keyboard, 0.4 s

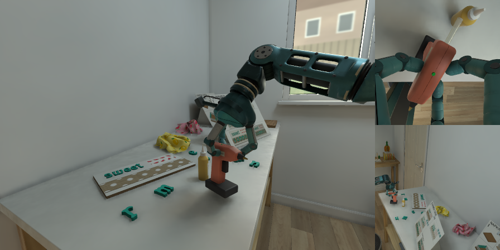R 94 163 448, -15 96 22, 81 -1 59, 30, tips 0 -30 137, 18 10 136, -17 10 136. Base. Camera 287, -1 19 98, 100 3 0

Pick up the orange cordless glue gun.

> a11 f5 s13 q17 x15 thumb 0 0 -1 index 1 0 0 middle -1 0 0
